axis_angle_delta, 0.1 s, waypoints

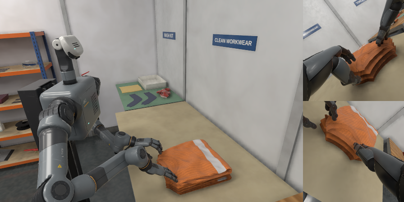R 436 -159 66, -11 -5 -99, 93 34 -12, 28, tips 58 103 74, 33 142 96, 6 153 100, -22 144 97. L 437 28 91, 59 -5 -81, -81 5 -59, 53, tips 17 -12 123, 27 -81 124, 6 -82 124, -16 -82 121. Base. Camera 477 -856 791, -4 92 -38, 100 2 -6

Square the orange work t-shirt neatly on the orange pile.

right position: 0.0 0.0 0.0; rotation: -0.67 0.41 -0.62 0.2; gripper: 2.7; thumb: 0.1 0.0 0.0; index: 0.0 0.0 0.0; middle: 0.0 -0.2 0.2; ring: 0.0 0.0 0.0
left position: 1.0 0.2 -0.6; gripper: 5.4; thumb: 0.0 0.0 0.0; index: 0.0 0.0 0.0; middle: 0.0 0.0 0.0; ring: 0.0 0.0 0.0
base: -0.1 0.0 0.0
